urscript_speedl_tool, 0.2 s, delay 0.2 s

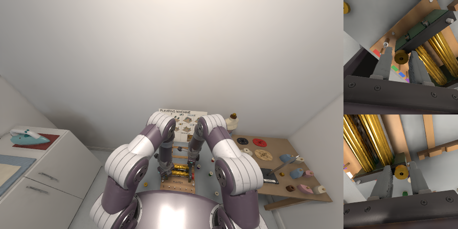R 133 818 354, 0 100 0, 22 0 98, 34. L -35 817 277, 0 100 0, 84 0 55, 34. Base. Camera 926, 0 69 72, 100 0 0

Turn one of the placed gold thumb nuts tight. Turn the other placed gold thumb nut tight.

speedl(in_tool([0.000, 0.000, 0.000, 0.01, 0.00, -2.25]), a=5) # right
rq_move(163) # right
speedl(in_tool([0.000, 0.001, 0.000, 0.00, 0.00, -2.25]), a=5) # left
rq_move(163) # left
set_base([0.000, 0.000, 0.00])
